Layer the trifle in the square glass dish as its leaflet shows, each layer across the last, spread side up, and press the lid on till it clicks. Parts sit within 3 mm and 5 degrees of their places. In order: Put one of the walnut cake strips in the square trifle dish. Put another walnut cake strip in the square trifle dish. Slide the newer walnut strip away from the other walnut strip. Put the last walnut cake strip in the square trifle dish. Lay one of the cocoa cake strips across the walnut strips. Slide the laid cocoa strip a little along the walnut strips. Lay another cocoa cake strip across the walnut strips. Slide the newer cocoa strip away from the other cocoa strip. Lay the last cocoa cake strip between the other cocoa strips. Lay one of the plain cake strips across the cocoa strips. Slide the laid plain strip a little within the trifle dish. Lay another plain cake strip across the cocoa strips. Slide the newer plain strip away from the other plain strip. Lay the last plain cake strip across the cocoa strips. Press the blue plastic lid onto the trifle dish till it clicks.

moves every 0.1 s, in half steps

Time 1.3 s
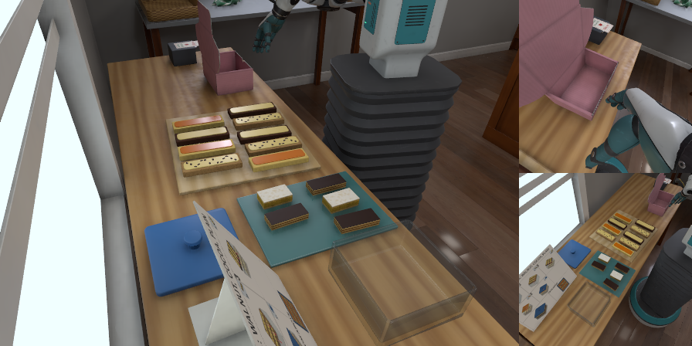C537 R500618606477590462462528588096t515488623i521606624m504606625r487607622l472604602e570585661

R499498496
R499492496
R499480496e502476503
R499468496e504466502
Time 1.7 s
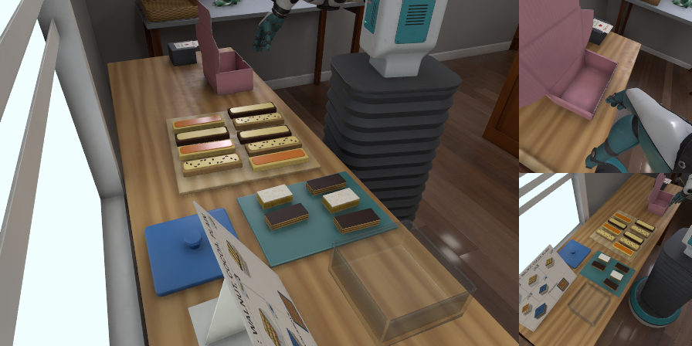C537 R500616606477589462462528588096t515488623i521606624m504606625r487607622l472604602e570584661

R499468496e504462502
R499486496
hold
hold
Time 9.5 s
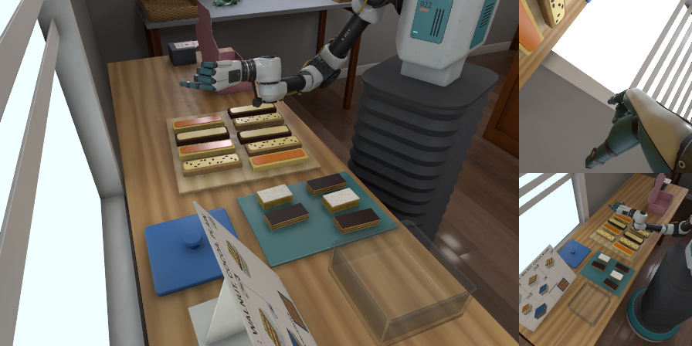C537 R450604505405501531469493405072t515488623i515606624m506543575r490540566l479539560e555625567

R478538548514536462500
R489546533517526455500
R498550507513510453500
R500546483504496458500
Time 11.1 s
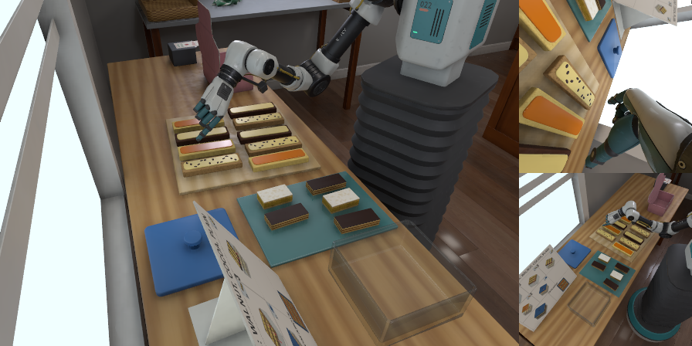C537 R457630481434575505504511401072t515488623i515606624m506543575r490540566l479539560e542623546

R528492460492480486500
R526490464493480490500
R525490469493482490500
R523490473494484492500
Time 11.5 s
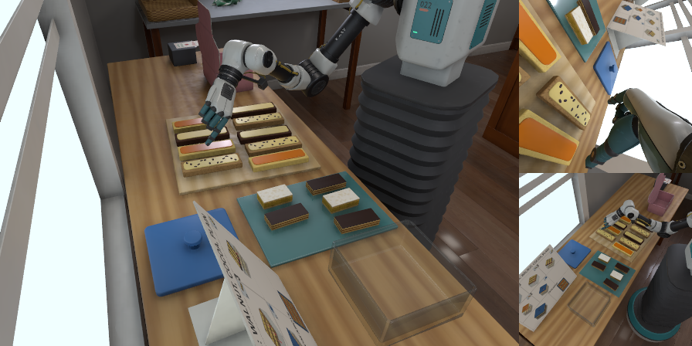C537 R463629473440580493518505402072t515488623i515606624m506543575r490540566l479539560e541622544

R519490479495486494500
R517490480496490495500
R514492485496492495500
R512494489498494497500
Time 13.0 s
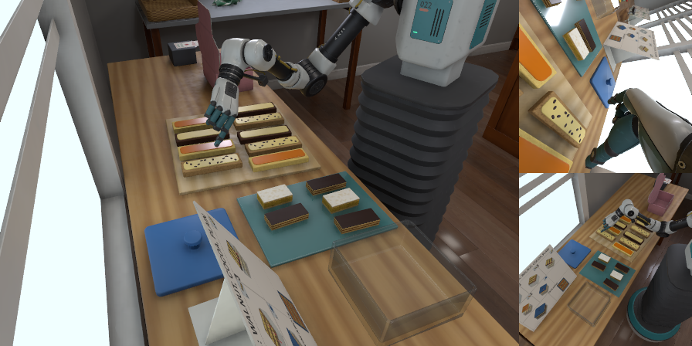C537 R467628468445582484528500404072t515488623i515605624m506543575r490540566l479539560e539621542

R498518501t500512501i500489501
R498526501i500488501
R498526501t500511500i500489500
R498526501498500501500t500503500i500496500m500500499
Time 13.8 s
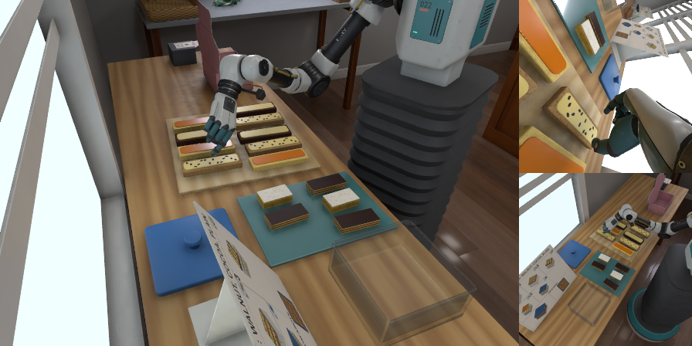C537 R465639469445582484528500404027t516517625i516575626m506544572r490541565l479539559e542623544

R500526500
R502526499
R503526500
R503526500
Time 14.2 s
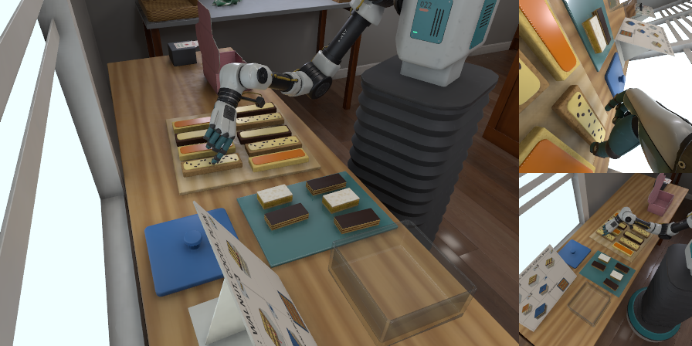C537 R465645469445582484528500404044t515507625i515587626m506543575r490540566l479539559e544624544

R503522500
R502514499
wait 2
R503496500
hold
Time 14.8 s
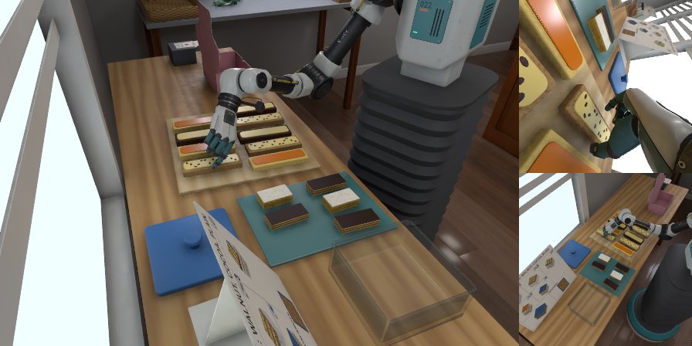C537 R464648469445582484528500404044t515506625i515587626m506543575r490540566l479539559e545624544

R503502500t500503500i500497500
R503514500500502500500
R503520500i500497500
R503516500t500503500i500497500
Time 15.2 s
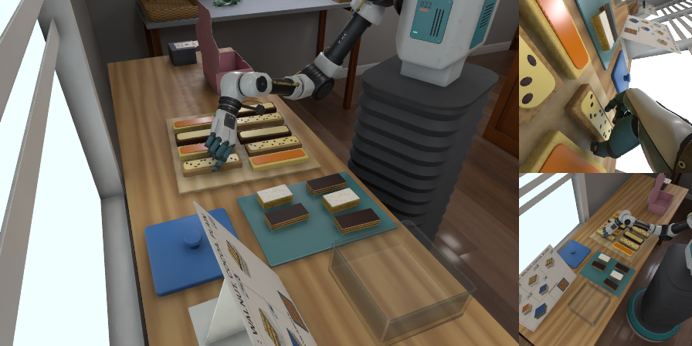C537 R464651469445582484527500404040t515509625i515584626m506543575r490540566l479539559e546625544

R503504498501500502500i500496500
hold
Rt500503500i500496500
R503496500i500495500
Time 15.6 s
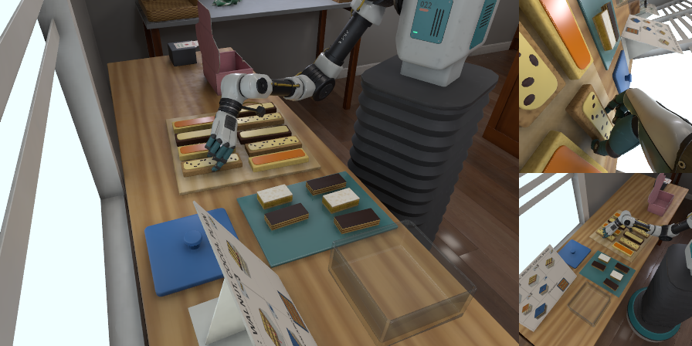C537 R465652469444582485527500404035t515512625i515580626m506543575r490540566l479539559e546625543

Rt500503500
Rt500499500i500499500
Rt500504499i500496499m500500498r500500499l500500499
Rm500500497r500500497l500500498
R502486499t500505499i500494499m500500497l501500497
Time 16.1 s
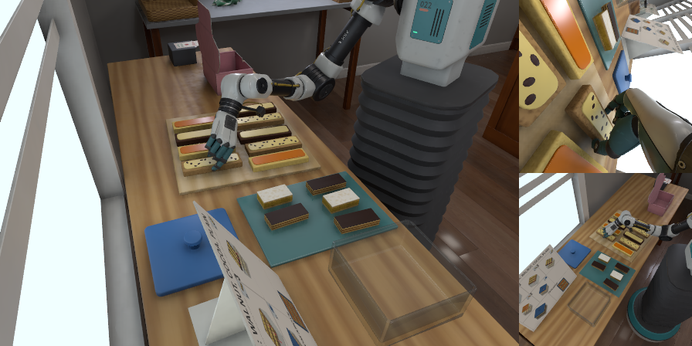C537 R465652469445582485527500404033t515513624i515578625m506544572r490540564l478539558e546625543

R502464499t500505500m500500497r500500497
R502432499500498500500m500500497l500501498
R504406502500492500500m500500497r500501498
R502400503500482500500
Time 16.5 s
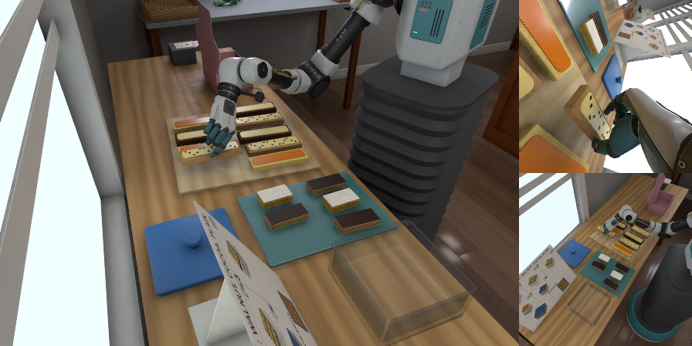C537 R465638469445582482531500405030t515515624i515575625m506544569r490541561l478540555e542623544

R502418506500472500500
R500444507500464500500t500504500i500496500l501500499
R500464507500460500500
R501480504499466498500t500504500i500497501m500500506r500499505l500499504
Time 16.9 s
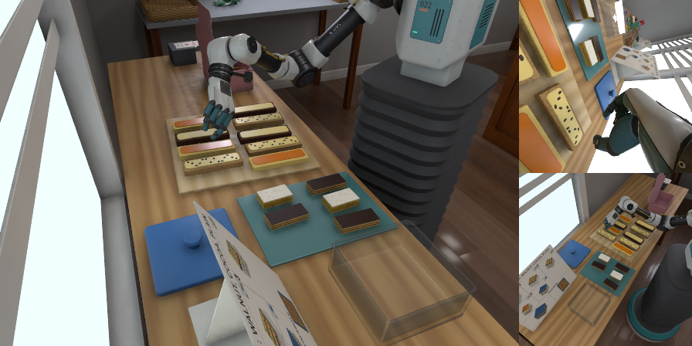C537 R465628470451581470553500415023t515520624i515570625m506543568r490541561l479540555e533615549

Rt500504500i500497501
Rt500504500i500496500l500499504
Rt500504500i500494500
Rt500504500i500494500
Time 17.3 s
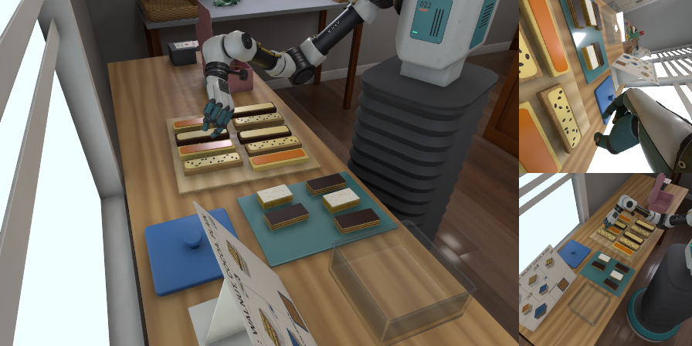C537 R465627470453582467557500418016t515524624i515566626m506543574r490540566l479539559e530613549

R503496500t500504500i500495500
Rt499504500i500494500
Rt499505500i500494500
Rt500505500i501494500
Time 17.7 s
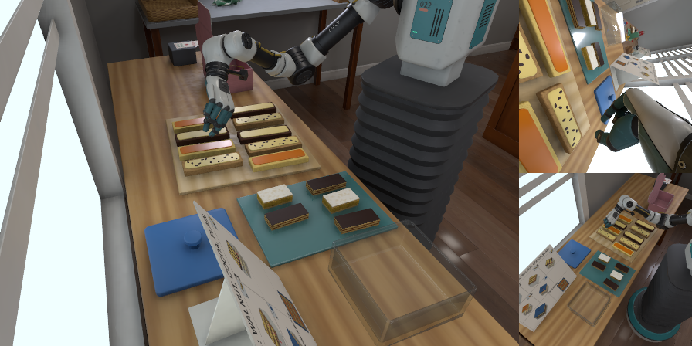C537 R465627470453582467557500418007t515529624i516559626m506544574r490540566l479539560e530613549

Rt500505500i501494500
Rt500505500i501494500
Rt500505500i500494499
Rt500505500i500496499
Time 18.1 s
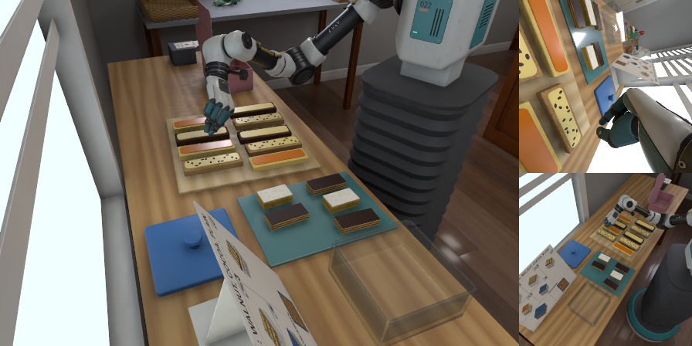C537 R465627470453582467557500418000t515536624i517551626m506544574r490540566l479539560e530613549

R503500500500502500500t500495500i499508500
R504508499500508500500t500482500i498526501
R504516499500514500500t500470500i499532500
R504522499501518502500i499527499
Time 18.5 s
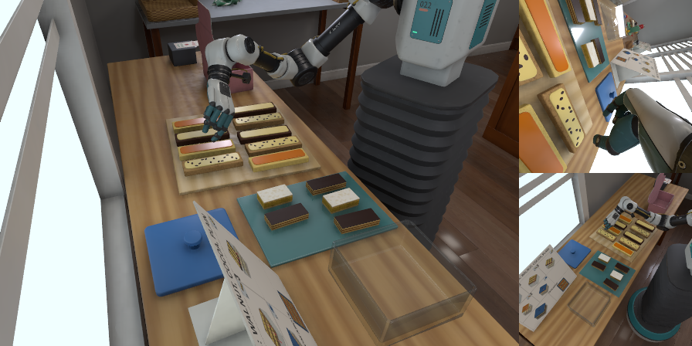C537 R465630470451582470551500414032t515515625i515578626m506544574r490540566l479539560e532615549

R503526498501520502500i500514499
R506528498500522500500
R506526498500520500500
R504526499500520500500
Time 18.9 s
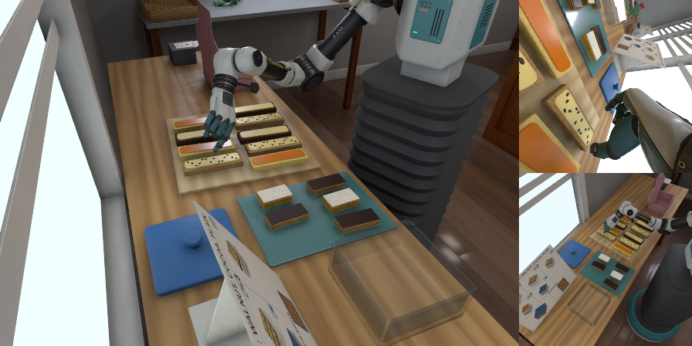C537 R465636470447582478539500408045t515506625i515587625m506544574r490540566l479539560e538619548

R503526498500518500500
R503526498500514500500
R504526499501510502500
R503526500
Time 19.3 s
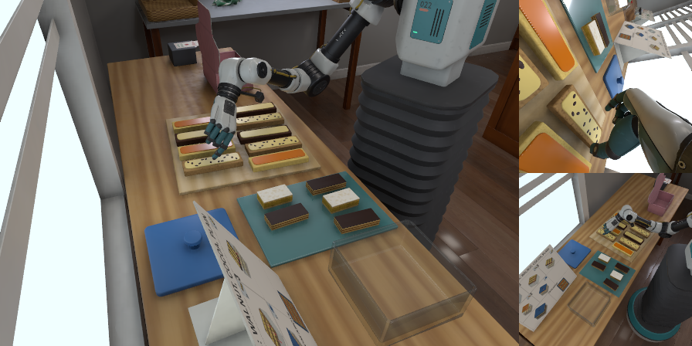C537 R465642470445582483530500405045t515506625i515587625m506544574r490540566l479539560e542623546

R503528500500504500500
R502526499
R502522499
hold
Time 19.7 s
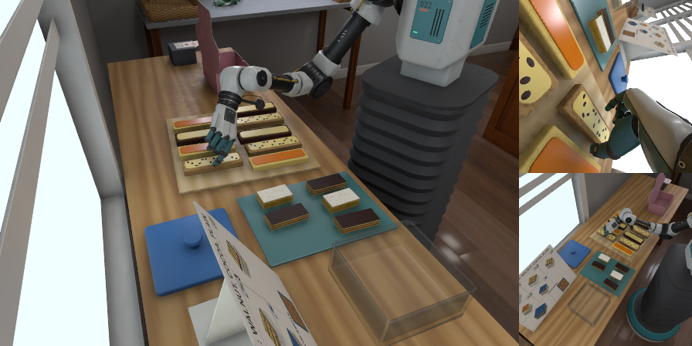C537 R465648470445582484529500404045t515506625i515587625m506544574r490540566l479539560e544624546

R503502500
hold
hold
R503508498t500502500i500498500
R505520496t500505500i500495500
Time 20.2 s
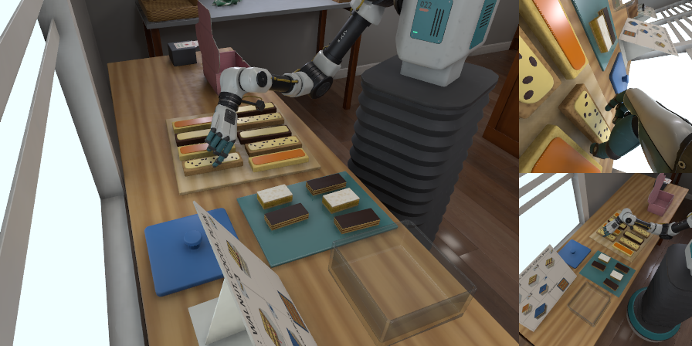C537 R465649470445582484529500404044t515506625i515587625m506544574r490540566l479539560e545624546

R505520496
R502510499t500504500i500495500
Rt500503500i500495500
Rt500503500i500495500
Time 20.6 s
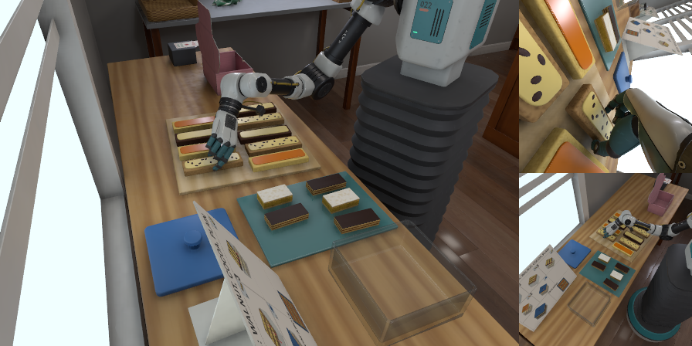C537 R465652470445582484529500404036t515511625i515580626m506544574r490540566l479539560e546625545

Rt500503500i500495500
Rt500499500i500501500
Rt500503500i500496500m500500499r500500499l500500499
Rt500504500m500500497r500500497l500500498
Ri500494499l501500497
R504492499t500505499m500500497r500500497
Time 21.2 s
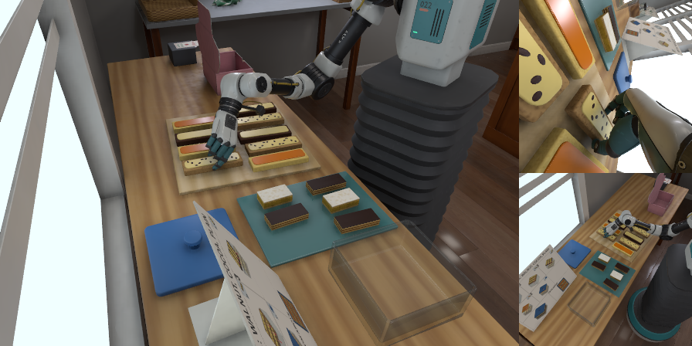C537 R465652470445582484529500404033t515512625i515577625m506544571r490540563l479539557e546625545

R504474499m500500497l500501498
R503452500t500506500r500501498
R500422500501496502500t500505500m500500498l500501499
R503400500500488500500
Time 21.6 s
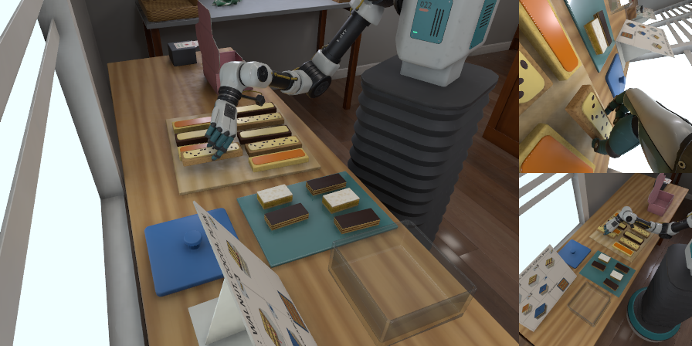C537 R465641470445582483531500405032t515514624i515577625m506544568r491541561l479540555e543623546

R501404502500476500500
R501428504500468500500
R501452504500462500500t500505500i501495500r499500499l500500499
R501470504500460500500
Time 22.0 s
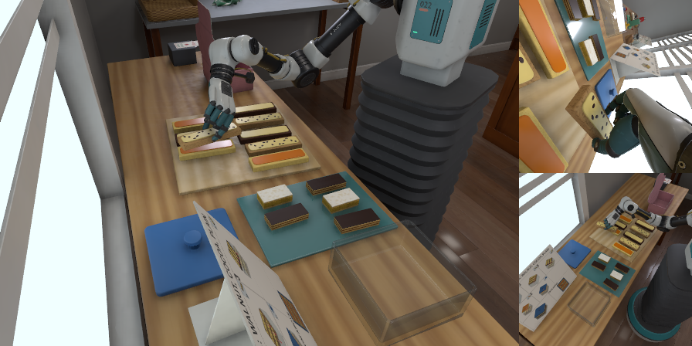C537 R465629470449582473548501412031t515514624i515576625m506544568r490541561l479540555e533616549

R501486504500460500500
R501492504500460500500
R501494504499460498500
R500494503499460498500
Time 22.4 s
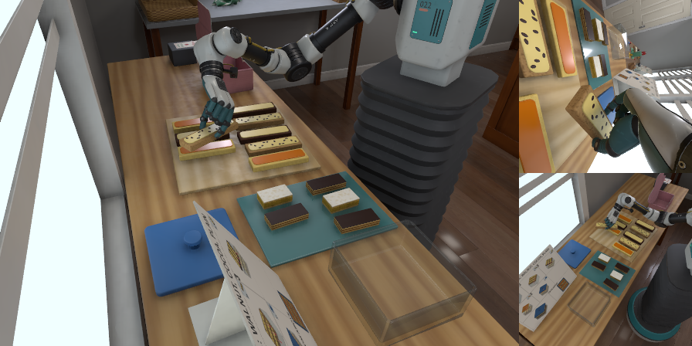C537 R465627471461582458573500432030t515515625i516576625m506544568r490541560l478540554e527610549

R500496503500462500500
R500496503500464500500
R501496502500470500500
R501496502500478500500
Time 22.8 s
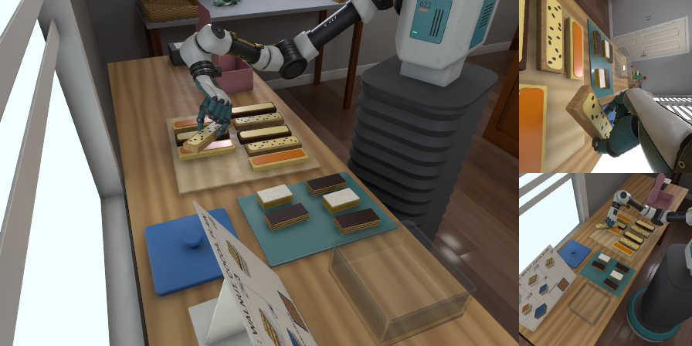C537 R465627471472581449587500451030t515515625i516576625m506544568r490541560l478540554e523605543

hold
hold
R504496502t500505499i500495499
hold
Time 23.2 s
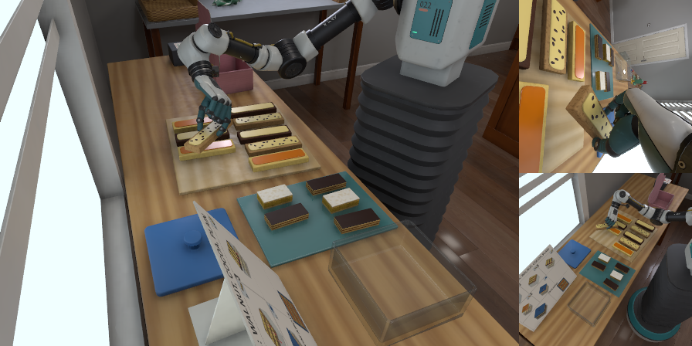C537 R465627471473581449588500453030t515515624i515575625m506544568r490541560l478540554e522604541

hold
hold
hold
B500501506
B500502515
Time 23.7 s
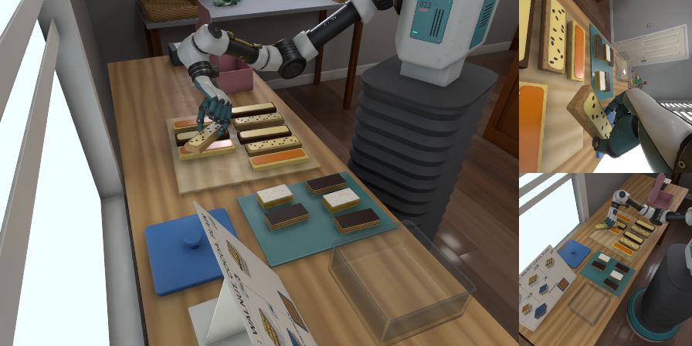C537 R465627469474581448589500454029t515515624i515575625m506544568r490541560l478540554e522604541

B500503526
B501503537
B501504547
B501506556
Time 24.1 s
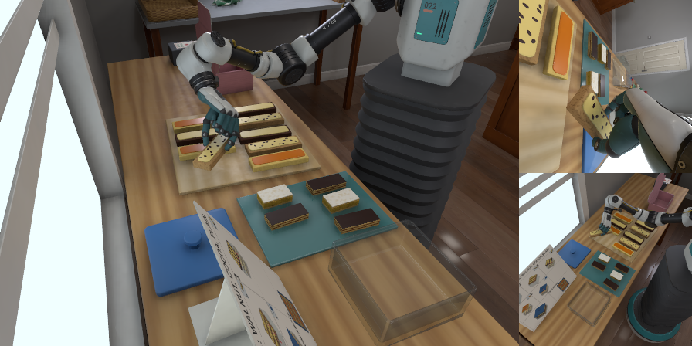C537 R472627450480582446594500465029t515515624i515575625m506544568r490541560l478540554e520604529

B500507563
B500508570
B501508575
B501508577
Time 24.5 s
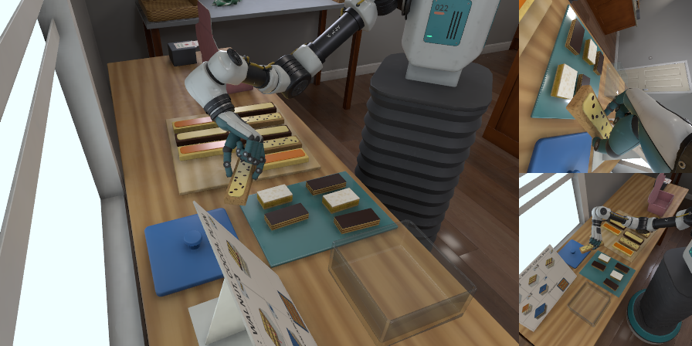C537 R491627417492582443599500486029t515515624i515575625m506544568r490541560l478540554e521604506

B500508580
B500508580
B501508578
B501508575
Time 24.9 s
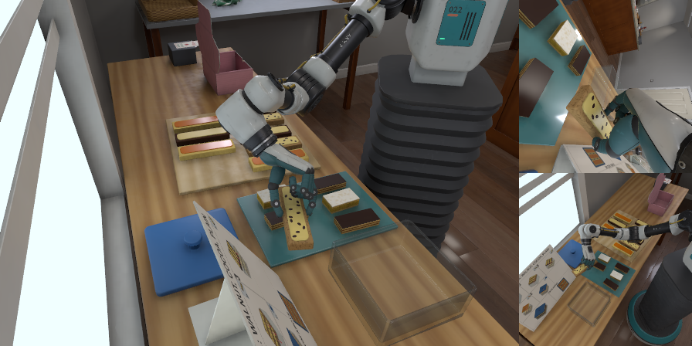C537 R520627387506582442600500510029t515515624i515575625m506544568r490541560l478540554e527604480

B501508571
B500507564
B500506557
B500505548
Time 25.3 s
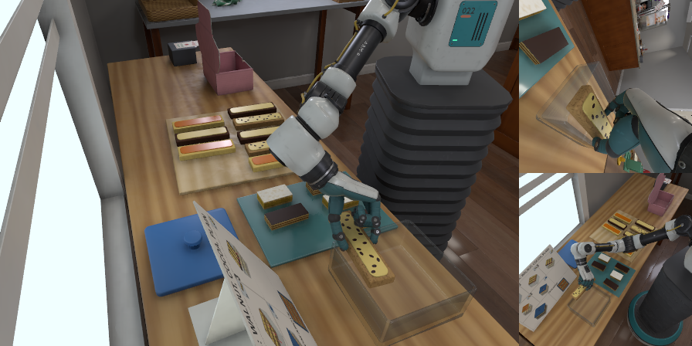C537 R546627368516582445596500528029t515515624i515575625m506544568r490541560l478540554e537604460

B501504538
B501503529
B500502518
hold
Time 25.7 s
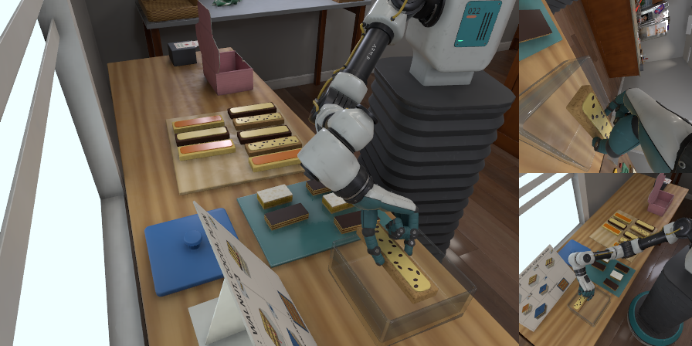C537 R558628362520582446594500535029t515515624i515575625m506544568r490541560l478540554e543604452

hold
hold
hold
hold
